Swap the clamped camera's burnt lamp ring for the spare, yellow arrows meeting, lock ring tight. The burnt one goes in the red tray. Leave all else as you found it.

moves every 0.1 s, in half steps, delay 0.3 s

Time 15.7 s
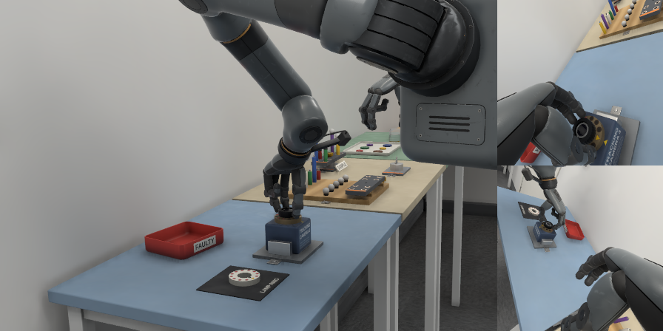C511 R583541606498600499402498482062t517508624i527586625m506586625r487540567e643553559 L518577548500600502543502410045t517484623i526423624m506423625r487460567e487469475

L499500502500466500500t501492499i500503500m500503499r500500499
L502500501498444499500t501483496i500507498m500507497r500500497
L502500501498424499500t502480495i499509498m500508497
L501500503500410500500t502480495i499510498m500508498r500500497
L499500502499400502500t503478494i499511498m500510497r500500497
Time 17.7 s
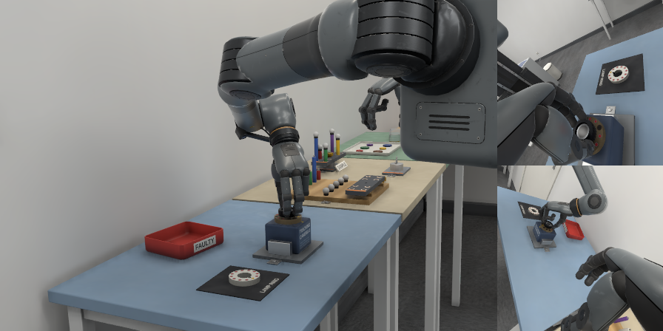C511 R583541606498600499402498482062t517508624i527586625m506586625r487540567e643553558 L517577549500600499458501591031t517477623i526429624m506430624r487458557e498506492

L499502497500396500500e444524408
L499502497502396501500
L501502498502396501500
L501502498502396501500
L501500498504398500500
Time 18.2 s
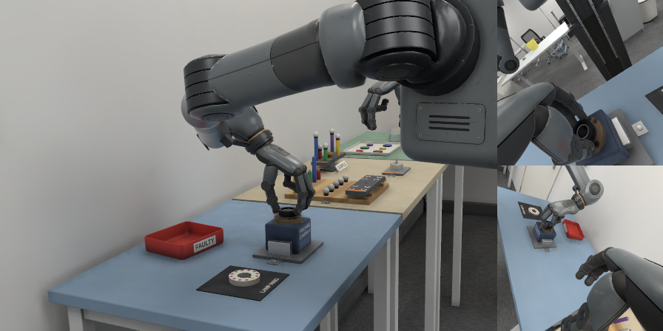C511 R583542606498600499402498482062t517508624i527586625m506586625r487540567e643554559 L517577548501600499401501514031t517476623i526429624m506430624r486457557e483511471

L500498500504410500500
L500496500503430499500
L500496500502460501500
hold
hold
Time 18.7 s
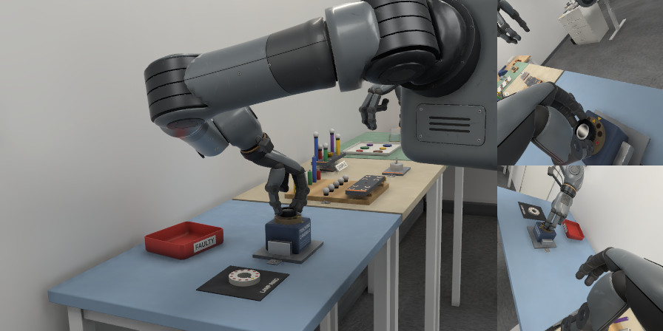C511 R583541606498600499402498482062t517508624i527586625m506586625r487540567e643554559 L517577548501600501428501430031t517476623i526429624m506429624r486457557e476506451

hold
Lt501485496i499508498m500507498
L500498500500504500500t500501500i500501500m500501500
L500498500500514500500i500499500m500499500
L500498500500526500500t500501500i500498500m500498500
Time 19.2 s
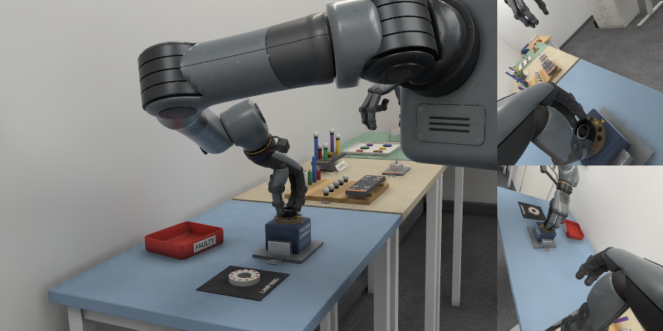C511 R583541606498600499402498482062t517508624i527586625m506586625r487540567e643554559 L517577548501600501437501423031t517476623i526428624m506429624r486457557e476505451

L500500500500550500500t500501500i500498500m500498500
L500502500500572500500t500502500i500498500m500497500
L500504500500590500500t500507500i500496500m500494500r500501504
L499504502500602500500t500506500i500497500r500502506
L501502503499606502500t500503500i500499500m500498500r500503507
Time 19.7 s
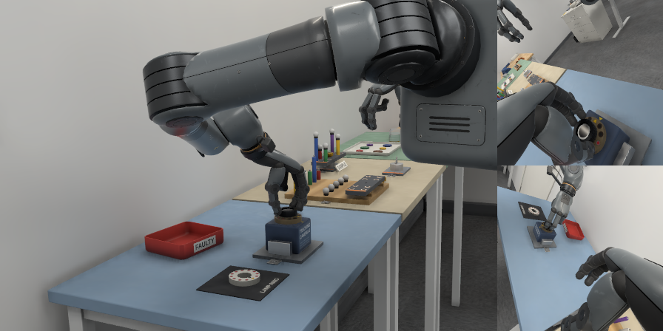C511 R583541606498600499402498482062t517508624i527586625m506586625r487540567e643554559 L517576548501600501413501451037t517479623i526425625m506426625r486457557e478510456

L501502503499606502500r500501505
L502502501499608502500r500500504
L502502501499608502500
L500500500501606503500r500500502
L500500500501606503500
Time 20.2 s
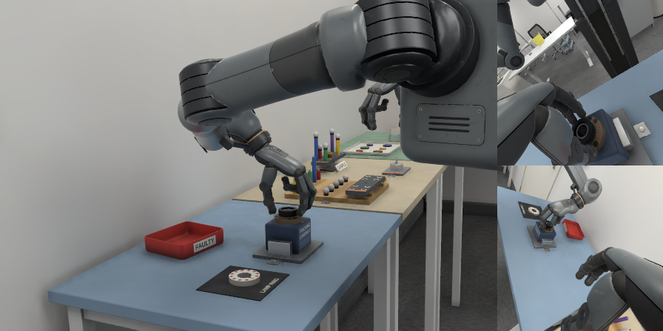C511 R583541606498600499402498482062t517508624i527586625m506586625r487540567e643554559 L517577549502600500411502546045t517484623i526423625m506422625r487460565e489511481

L500500500500606504500
L500500500500608504500
L500498500501608503500
L500498500499606502500
L500500500499606502500
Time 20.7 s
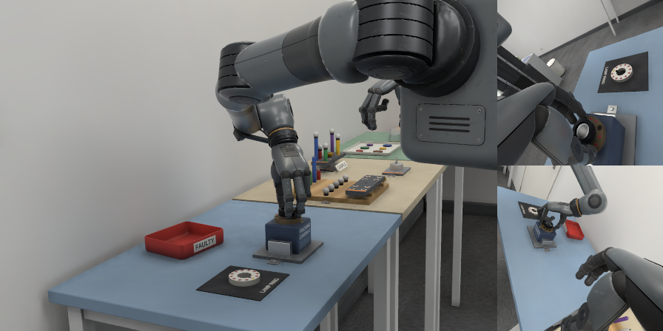C511 R583541606498600499402498482062t517508624i527586625m506586625r487540567e643554559 L517577549501600500482500598045t517484623i526423625m506423625r487460566e500505494

L500500500500606500500
L500498500500604500500
L501498498502604501500
L503498499502606501500
L501498498500606500500
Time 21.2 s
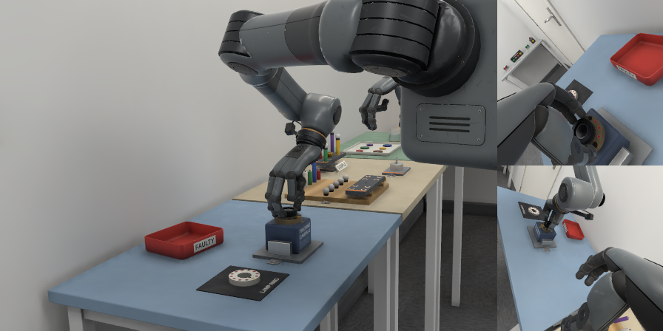C511 R583541606498600499402498482062t517508624i527586625m506586625r487540567e643554559 L517577549499600500581501559045t517484623i526423625m506423625r487460566e501490497

L501500498500604500500
L501500498500604500500
L502500496500604500500
L500498496500602500500
L499498497500588500500
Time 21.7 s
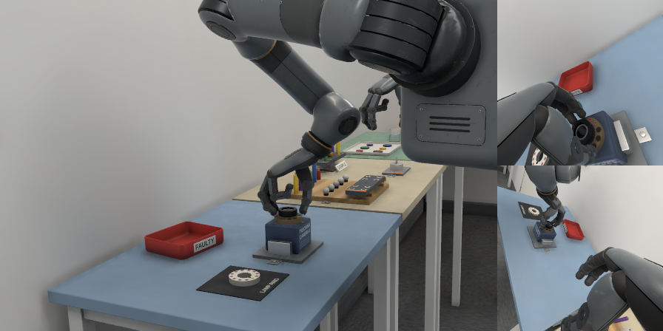C511 R583541606498600499402498482062t517508624i527586625m506586625r487540567e643554559 L518577549499600501596501473045t517484623i526423625m506423625r487460566e496478490

L499498497500570500500
L500500500501540498500
hold
hold
hold
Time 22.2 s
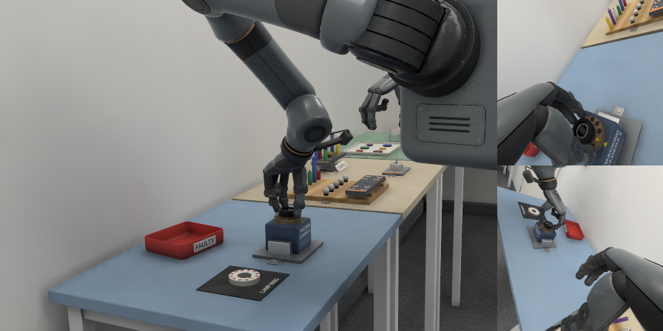C511 R583541606498600499402498482062t517508624i527586625m506586625r487540567e643554559 L518577548499600502545502410045t517484623i526423625m506423625r487460566e488468475

L498500499500494500500t500497500i500503500m500503500
L498500499500488500500t500492500i499508500m500508500
L500498500500478500500t500495500i500505500m500506500
L500498500500464500500t500493499i500503499m500503499r500500499
L502500501500444500500t501484496i499507498m500506497r500500497e519514537
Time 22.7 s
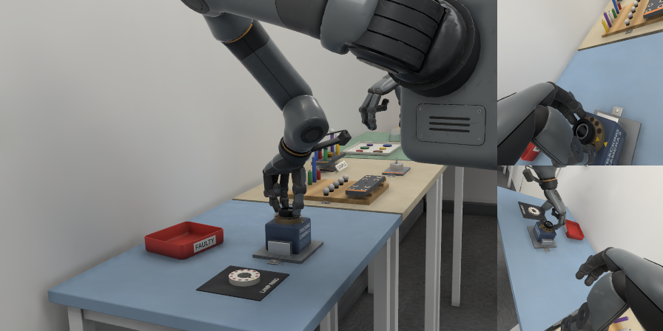C511 R583541606498600499402498482062t517508624i527586625m506586625r487540567e643554559 L518577548500600502548502412039t517481623i526426625m506425625r487460566e487469476

L502500501499424502500t502473492i499513496m500512495
L500500500499410502500t503473492i499513497m500512496r500500497
L499500502500400500500t504472491i499515496m500515495r500500497
L499500502500396500500i499516496r500500497
L500500500498396499500r500500497
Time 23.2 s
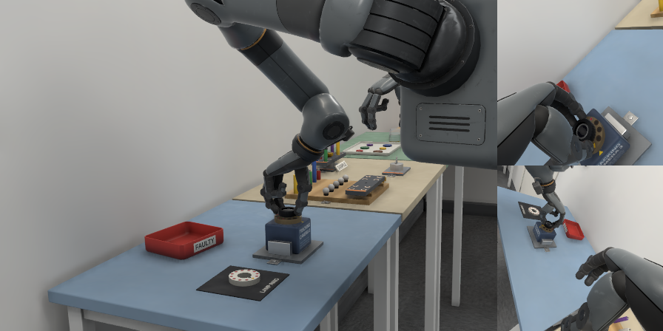C511 R583541606498600499402498482062t517508624i527586625m506586625r487540567e643553559 L518577548499600501589502454032t516476623i526429624m506428624r487460564e493475486

L498500499498396499500r500500497
L498500499500396500500
L500500500499396502500t504472491i499515497r500499498
L498502499500396500500
L499502497500398500500
